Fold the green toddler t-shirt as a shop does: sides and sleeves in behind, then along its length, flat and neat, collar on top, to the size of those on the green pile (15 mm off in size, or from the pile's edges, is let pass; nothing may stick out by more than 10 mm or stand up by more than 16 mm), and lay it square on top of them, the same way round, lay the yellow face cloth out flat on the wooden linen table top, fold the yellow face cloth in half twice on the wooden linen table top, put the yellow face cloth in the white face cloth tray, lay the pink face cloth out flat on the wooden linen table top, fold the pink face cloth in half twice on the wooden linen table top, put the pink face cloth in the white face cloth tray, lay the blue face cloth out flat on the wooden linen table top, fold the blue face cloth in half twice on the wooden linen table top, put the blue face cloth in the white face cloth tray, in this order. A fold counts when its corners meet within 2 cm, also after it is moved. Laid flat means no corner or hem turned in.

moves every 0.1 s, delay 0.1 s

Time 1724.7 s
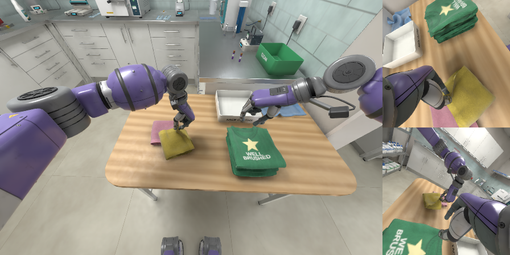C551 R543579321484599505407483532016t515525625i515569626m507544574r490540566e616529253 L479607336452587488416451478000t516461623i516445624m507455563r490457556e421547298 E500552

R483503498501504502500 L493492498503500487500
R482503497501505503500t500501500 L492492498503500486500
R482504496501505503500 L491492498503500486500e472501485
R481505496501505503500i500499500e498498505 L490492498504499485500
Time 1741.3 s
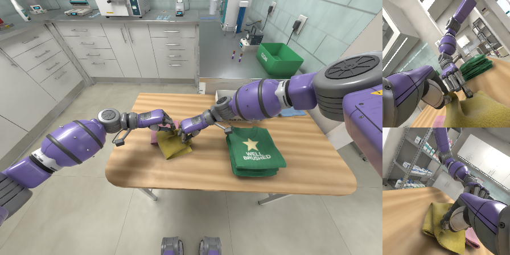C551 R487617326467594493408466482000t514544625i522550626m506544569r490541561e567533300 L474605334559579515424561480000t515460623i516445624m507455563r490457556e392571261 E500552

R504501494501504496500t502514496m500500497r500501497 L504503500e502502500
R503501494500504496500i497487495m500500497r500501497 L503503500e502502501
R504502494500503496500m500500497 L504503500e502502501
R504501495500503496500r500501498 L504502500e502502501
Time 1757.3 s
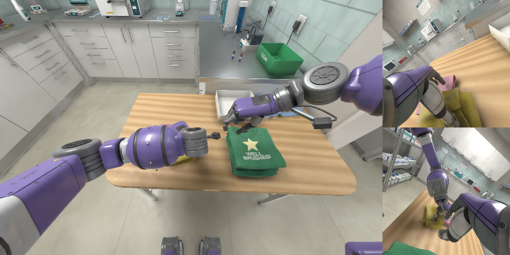C551 R528579312476597503404476514017t515525624i515569625m506544574r490540566e609507262 L485617329493599515545517412064t515508624i515403625m506456575r490460566e426575285 E500552

L502500498499499499500i500498500
L501497499499499500500
L500494499t501500500
L500492500t500499500
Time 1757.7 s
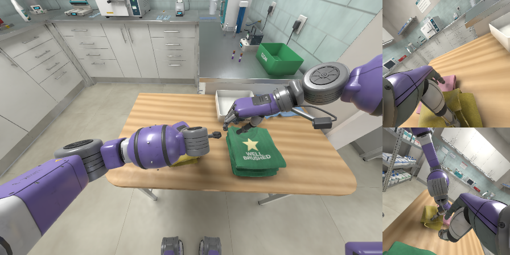C551 R528579312476597503404476514017t515525624i515569625m506544574r490540566e609507262 L486617328493599513546515413067t515510624i515400625m506456575r490460566e427575285 E500552

L499492501499500500500t500498500
L500492501t499497500
L500493501
L500495500500500499500
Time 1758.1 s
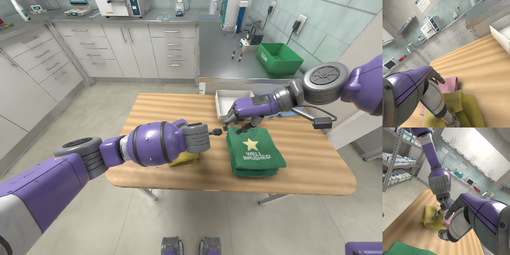C551 R528579312476597503404476514017t515525624i515569625m506544574r490540566e609507262 L485613329493599512546514413065t515508624i515400625m506456575r490460566e427574286 E500552

hold
hold
hold
R514498494500502500500e511507482 L502500497502502501500t500495500i500505500
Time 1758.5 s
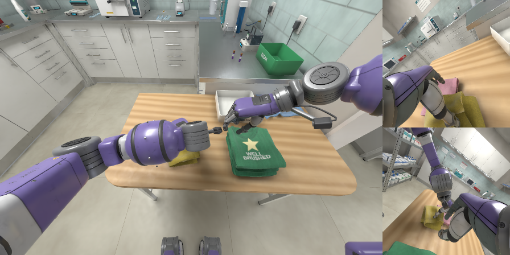C551 R528579312476597503404476514017t515525624i515569625m506544574r490540566e609507262 L485612329494599512547514413064t515506624i515400625m506456575r490460566e426574286 E500552

R527495488500503500500t500501500e520518466 L503499495503504502500t500493500i500508500
R534494484500504499500t500502500i500499500m500500499r500500499e523526457 L504498493504505502500t500493501i500504500
R533494484500504499500i500498500m499500500r500500499e520531456 L505498494504506502500t500493501i500504500
R533495485499505499500e517535457 L504500494504506502500t500494500i500504500
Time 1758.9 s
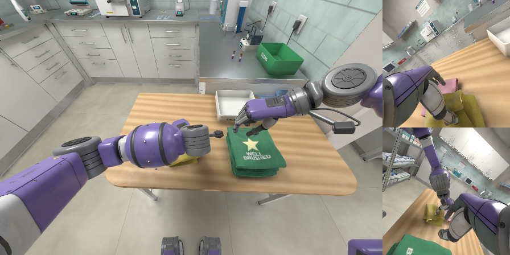C551 R536577308477597504404476517016t515525624i515569625m507544574r490540566e615513251 L486611327493598516542518411054t515500624i515407626m506456575r490460566e426574286 E500552

R533494485499504498500t500501500m500500501r500500501 L504499495504506502500t500493500i500506500
R533494484499504498500t500502500i500499500m501500500r500500501 L504498494504505501500t500491500i500510500
R531494485500504499500t500501500e504526464 L503498494504505501500t500500499i500501500m500500499r500500499
R521497490500503499500e501515477 L503498494504506502500t500501500i501500500
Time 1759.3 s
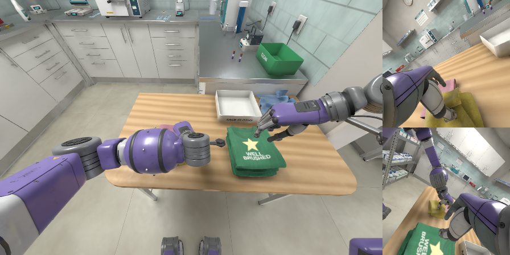C551 R550575302479598505405478523013t515527624i516567625m506544574r490540566e620527234 L488611325492597522534524409042t515492625i515414626m506456575r490460566e426574285 E500552

Rm499500500 L503500495503505502500t500498500i500503500r500501500
L502503498500503500500t500491500i500510500r500500501
L500506500495501498500t500489500i500511500m500500501
L499508501493500498500t500499500i500501500m500501500r500500499e496498501
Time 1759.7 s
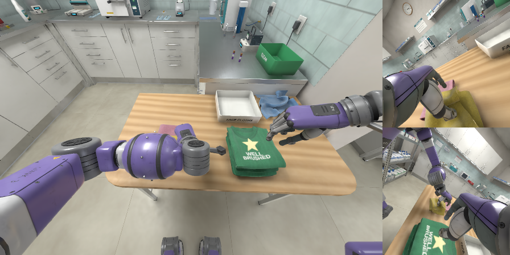C551 R555575300480598506406479526012t515528624i516567625m506544574r490540566e620531227 L489611323492596526528527408036t515488624i515418626m506456574r490460566e425574285 E500552

L500508501492500498500t500501500i500502500r500500499
L500508502492500497500t500498500i500502500
L500508502492500497500r500500501
L499508501t500499500i500503500m500499500
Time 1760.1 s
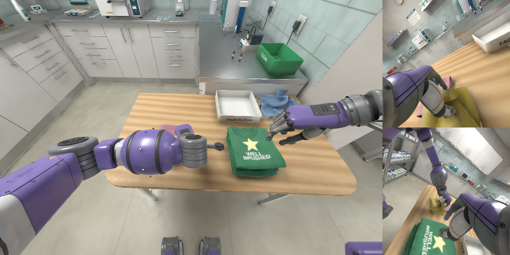C551 R555574300480598506406479526012t515528624i516567625m506544574r490540566e620531228 L489614323495599516529517406030t515485624i515424626m506457574r490460565e423573285 E500552

L500506500t500499500i500503500r500500499
L500506500i500503500m500500499
L500506499m500500499
L500505499
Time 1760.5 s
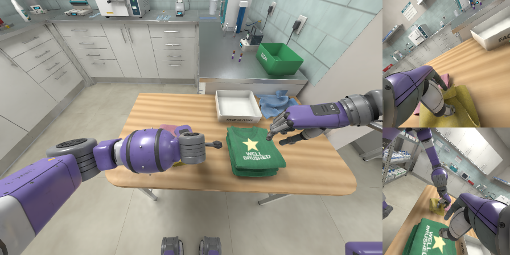C551 R555574300480598506406479526012t515528624i516567625m506544574r490540566e620531228 L489617324496599512529512405026t515482624i515426626m507457573r490460565e423574284 E500552

L501503498t500501500i500499500m500500501r500500501
L501502498499499500500t500503500i500495500
L501501497t500501500i500497500
L501501497t500506500i500494499
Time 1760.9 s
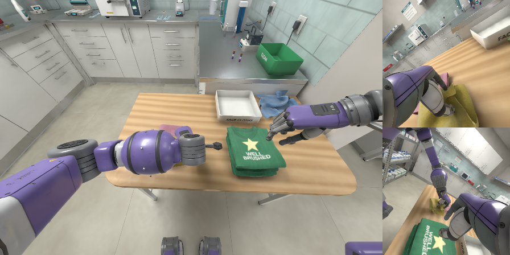C551 R555574300480598506406479526012t515528624i516567625m506544574r490540566e620531228 L489618323496599512529512405026t515482624i515424626m507457574r490460565e423574284 E500552

L501501497t500504500i500497499
L501501498499499500500t500509500i500494499
L501501498i500496500
L501501498499499500500t501511500i500493500
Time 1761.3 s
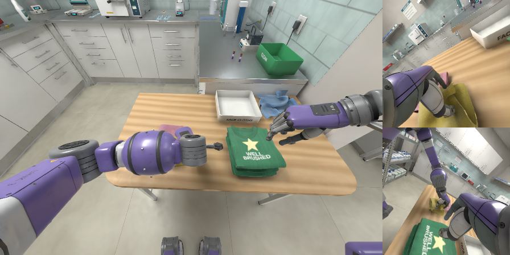C551 R555574300480598506406479526012t515528624i516567625m506544574r490540566e620531228 L490618322496599511530511405032t515484624i515419625m507457574r490460566e424575284 E500552

L501501497t501508500i500496500
L501501497499499499500t501510499i500493500
L501501497
L501500498499499500500t500509499i499494500
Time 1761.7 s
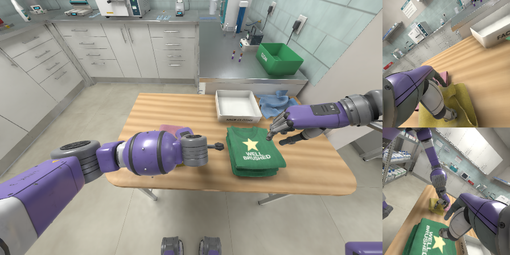C551 R555574300480598506406479526012t515528624i516567625m506544574r490540566e620531228 L490618321497599510531510405043t515493624i515413625m507457574r490460566e425575284 E500552

L501500498t500508500i500498500
L501500498499499500500t500507500i500500501
L501500497t500506500i500500501
L501500497
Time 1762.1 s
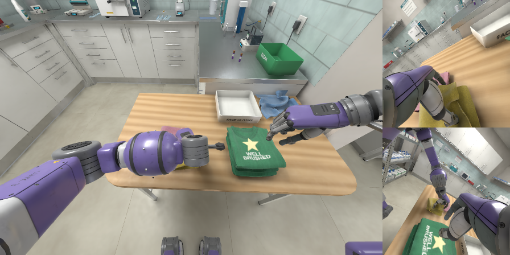C551 R555574300480598506406479526012t515528624i516567625m506544574r490540566e620531228 L491618320497600508532509406055t515502624i515408625m507457574r490460566e425576284 E500552

L501500498t500502500
L501496499
L500492499502500501500t500498501i500499500
L500489499504500501500t500496501m500500499r500500499
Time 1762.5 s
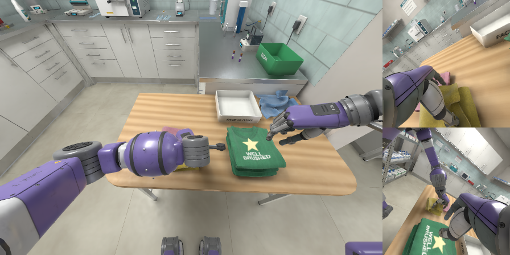C551 R555574300480598506406479526012t515528624i516567625m506544574r490540566e620531228 L491618319497600508532508406057t515504624i515408626m507457574r490460566e426576284 E500552

L500489499504500501500m499500500r500499500
L501489500504500501500e502495505
L501489500503500501500m500500499r500500499e503495506
L500493500502500501500e502497504
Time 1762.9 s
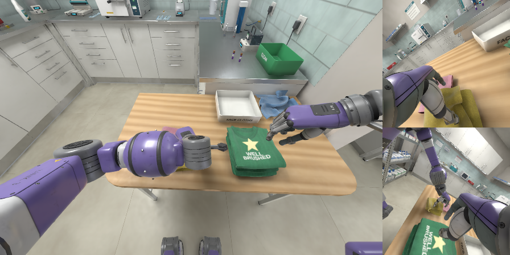C551 R555574300480598506406479526012t515528624i516567625m506544574r490540566e620531228 L491613319495599513532514406054t515500625i515407626m506457574r490459566e426575285 E500552

Le501499501
L500500500
hold
L500500500t500501500i500498500m500500502r500500502
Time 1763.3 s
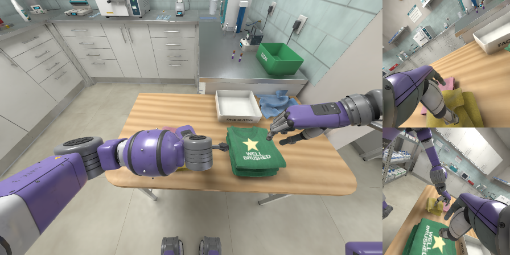C551 R555574299480598506406479526012t515528624i516567625m506544574r490540566e620531228 L491611319495599515532516407054t515500625i515407626m506457573r490460564e427574286 E500552

L496500502498501500500i500499500m500500501r500500501
L492500504497503499500
L491500505496504499500
L491500505496505499500t500502500i500498500
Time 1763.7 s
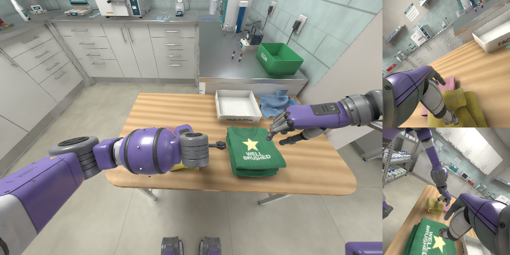C551 R555574299480598506406479526012t515528624i516567625m506544574r490540566e620531228 L489611320496599511529512405055t515501625i515406626m506457574r490460565e423573285 E500552

L491500505496505499500t500503500i500497500m500500501r500500501
L490500505496504498500t500504500i500495500
L490500505496504498500
L491500505496504499500t500503500i500497500
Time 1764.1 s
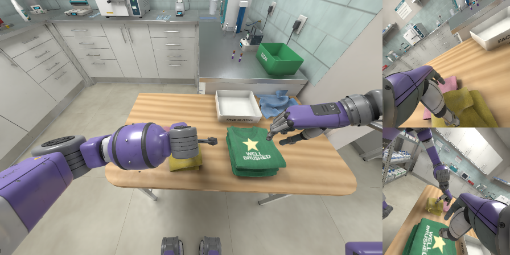C551 R555574299480598506406479526012t515528624i516567625m506544574r490540566e620531228 L486611322498600507524507403061t515505625i515401626m506457574r490460566e418571285 E500552

L491500505496505499500
L492501505496504499500
L494505503
L497511501499501500500
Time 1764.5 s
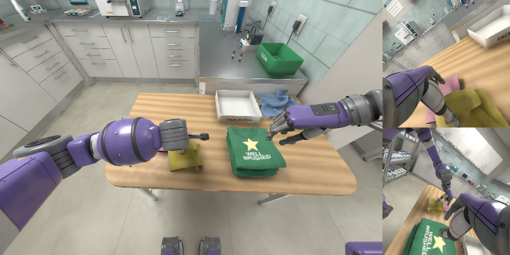C551 R555574299480598506406479526012t515528624i516567625m506544574r490540566e620531228 L482612324500600501518501402064t515507625i515401626m506457575r490460566e412569283 E500552

L500514500
L501513500e500502498
L501508500
Lt500501500
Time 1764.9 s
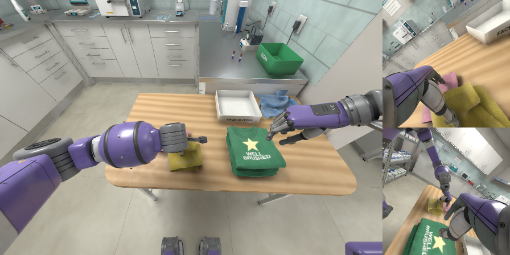C551 R555574300480598506406479526012t515528624i516567625m506544574r490540566e620531228 L482617324499600501518501402064t515507625i515401626m506457575r490460566e412570282 E500552

hold
hold
hold
Lt501500500
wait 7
Lt501499500
hold
hold
L500503500
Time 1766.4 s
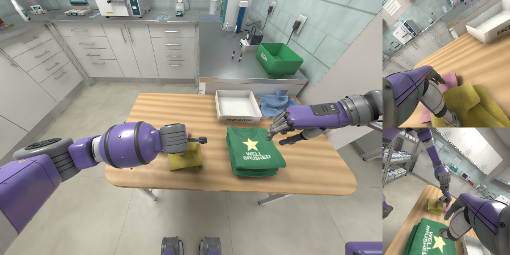C551 R555574300480598506406479526012t515528624i516567625m506544574r490540566e620531228 L482617324500600501518501402064t515507624i515401626m506457575r490460566e412570282 E500552

L499507500
L500508500
L499506500500501499500
L499504499500503499500i500498499
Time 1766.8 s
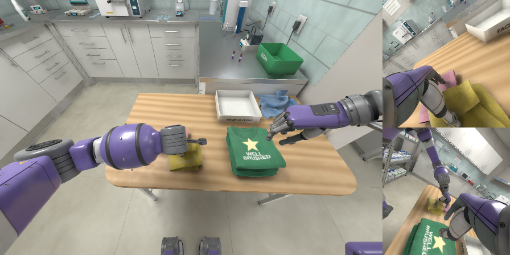C551 R555574300480598506406479526012t515528624i516567625m506544574r490540566e620531228 L482619324500600501517501402064t515507624i515401626m506457575r490460566e412571282 E500552

L497503499500505500500i501497499
L497503499500507501500t499500500
L496502499500508500500
L496502499500509500500i500496498
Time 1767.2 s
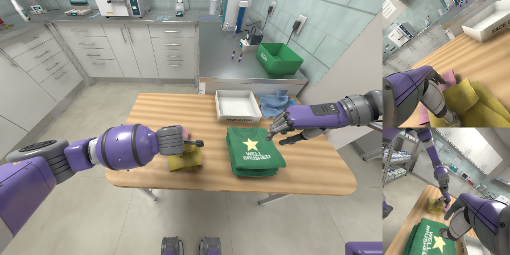C551 R555574300480598506406479526012t515528624i516567625m506544574r490540566e620531228 L481619324500600501510501401064t517508624i515401626m506457575r490460566e410570281 E500552

L495502499500510500500t497500500i500495498
L495502499500510500500t497499500
L495502498500511500500
L495502497500512500500t497499500e486490497
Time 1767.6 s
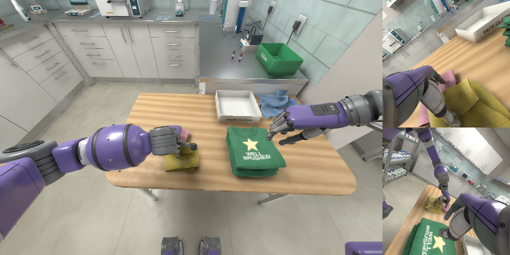C551 R555574300480598506406479526012t515528624i516567625m506544574r490540566e620531228 L480619323501600501497501400065t516508624i515400626m506457575r490460566e405568279 E500552

L494502497500512500500i501495498
L494501497500512500500t497499500
L494501497500513501500t497499500i501496498
L493502496500514501500i500496498
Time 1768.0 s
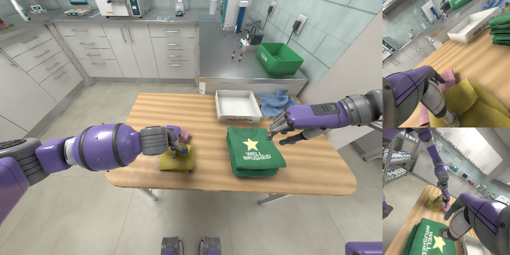C551 R555574299480598506406479526012t515528624i516567625m506544574r490540566e620531228 L477619322500600501478501402065t515507624i515399625m506457575r490460566e399563277 E500552

L494502496500514500500i500495497
L493502495500514500500i500495497
L493501495500514500500i500495497
L493501494500514500500i500495497
